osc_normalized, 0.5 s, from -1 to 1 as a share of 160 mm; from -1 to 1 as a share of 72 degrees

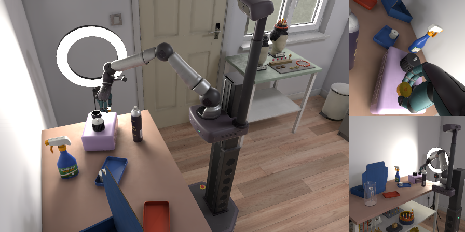R 593 -260 1163, 0 0 -100, 62 78 0, 29, tips 16 24 124, 24 69 125, 5 67 125, -10 43 56, -22 41 51. Base. Camera 736 1144 2120, -30 -75 -59, -93 36 2

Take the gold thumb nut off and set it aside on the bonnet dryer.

[-0.017, -0.019, -0.147, 0.000, -0.001, -0.047, 0.71, -0.009, 0.004, -0.005, 0.000, 0.000, 0.000, 0.000, 0.000, 0.000, 0.000, 0.000, 0.000, 0.000, 0.000, 0.000, 0.000, 0.000, 0.000]
